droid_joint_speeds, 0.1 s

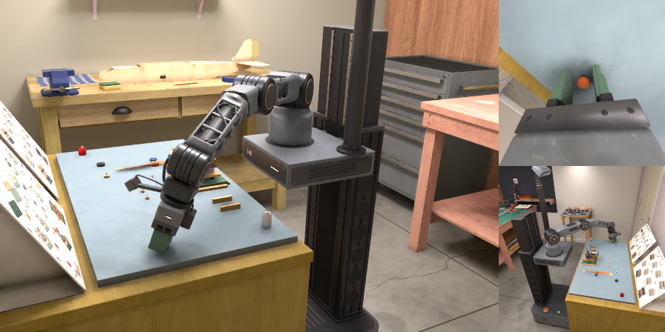R joints -40 76 35 -21 64 -101, 604 381 37, 30 -18 -94, -51 -86 0, 34. Torso joints 532. Base. Camera 852 1285 550, -42 -84 -34, -90 44 2

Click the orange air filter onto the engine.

[0.00, 0.00, 0.00, 0.00, 0.00, 0.00, 1.00, 0.000, 0.000, 0.000, 0.00]
